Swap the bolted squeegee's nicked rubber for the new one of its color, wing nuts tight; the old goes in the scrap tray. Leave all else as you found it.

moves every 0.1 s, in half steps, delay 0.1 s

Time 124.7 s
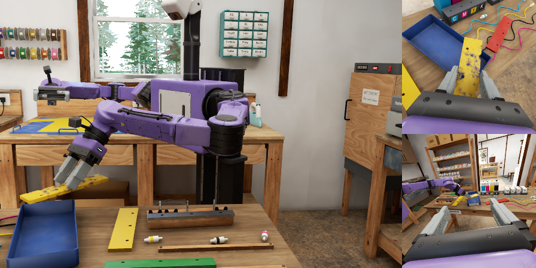C512 R365537575536507407407495464094e396541692 L410583471461575447419500559051e513547473

L507516374497374500500e381482538
L507514391497388500500
L508510419497412500500
L506506442497436500500
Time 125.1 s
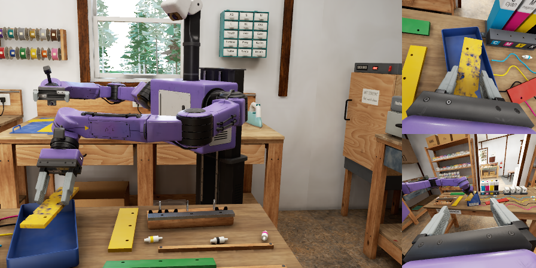C512 R364537575536507407407495464094e396541692 L410586450504575434400500494051e494544479

L503504467499462501500
L502504486
L501504496
L500502500500498500500
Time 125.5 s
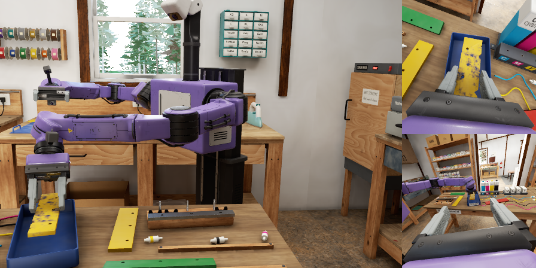C512 R364537575536507407407495464094e396542692 L410587445518574435404500472051e484543484

L500502500
L500500500
hold
hold
L501514501
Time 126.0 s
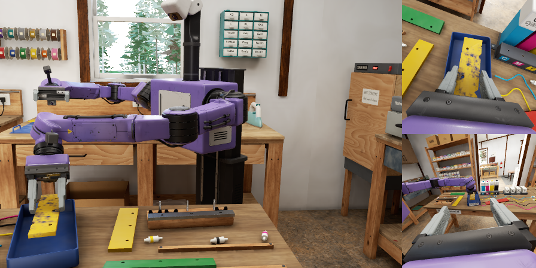C512 R364537575536507407407495464094e396542692 L410588445519574436404500472051e484544484

L501530501
L500548500
L500554500
L500552500
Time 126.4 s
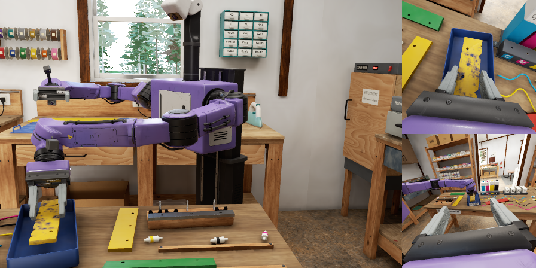C512 R365537575536507407407495464094e396542692 L410593445519574436404500472051e484546484

L500544500
L501532501
L500522500
hold
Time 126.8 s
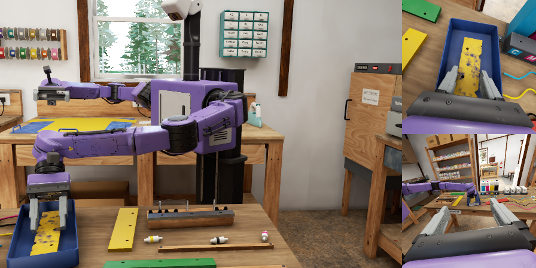C512 R365537575536507407407495464094e396542692 L410600445519574436404500472051e484550485

hold
hold
hold
L501500501500500500513
hold
